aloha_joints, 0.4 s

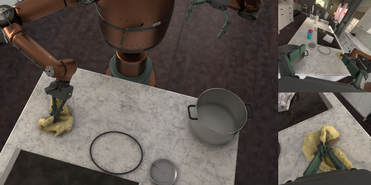R joints 1 80 -12 122 -142 77 80, 459 -516 24, 47 -40 -78, -65 -76 0, 2. L joints 35 61 18 135 -89 76 25, 422 159 433, 64 -68 -36, -68 -72 15, 138. Torso joints 517. Camera 1131 -367 1317, -47 19 -86, 28 96 6
[0.607, 1.060, 0.318, 2.349, -1.559, 1.334, 0.429, 1.00, 0.026, 1.397, -0.204, 2.123, -2.481, 1.341, 1.396, 0.02, 0.517]

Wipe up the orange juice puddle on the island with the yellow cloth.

[0.611, 1.060, 0.313, 2.348, -1.561, 1.334, 0.430, 1.00, -0.129, 1.494, -0.129, 2.118, -2.446, 1.214, 1.420, 0.03, 0.517]
